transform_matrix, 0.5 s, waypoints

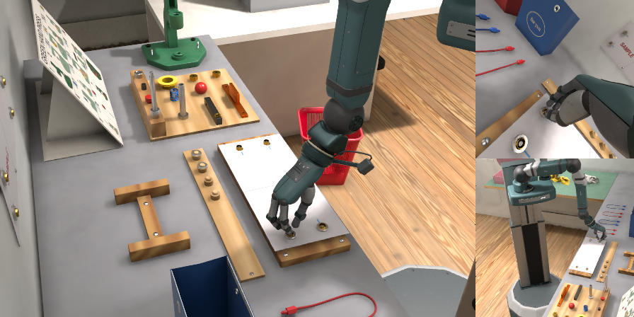R 260 468 39, 0 0 -100, 42 91 0, 6, tips 16 38 123, 24 58 125, 6 60 125. Base. Camera -135 1216 811, 46 -66 -59, -82 -57 0
matrix: -0.908 0.420 0.002 0.260 0.420 0.908 0.004 0.468 0.000 0.005 -1.000 0.039; gripper: 0.006; thumb: 0.016 0.038 0.123; index: 0.024 0.058 0.125; middle: 0.006 0.060 0.125
base: 0.000 0.000 0.000

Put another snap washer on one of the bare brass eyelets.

matrix: -0.903 0.429 -0.002 0.260 0.429 0.903 0.004 0.468 0.004 0.003 -1.000 0.045; gripper: 0.015; thumb: 0.015 0.029 0.124; index: 0.024 0.065 0.125; middle: 0.006 0.065 0.125
